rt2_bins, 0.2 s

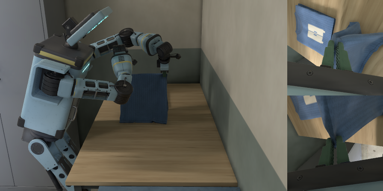R 320 227 288, -1 53 -85, 1 -85 -53, 8. L 577 227 289, 1 53 -85, 0 -85 -53, 7. Base. Camera 529 -1630 831, -4 94 -34, 100 3 -3

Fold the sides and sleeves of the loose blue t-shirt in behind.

0 128 137 138 133 128 128 238 128 137 138 135 128 128 244 128 128 128
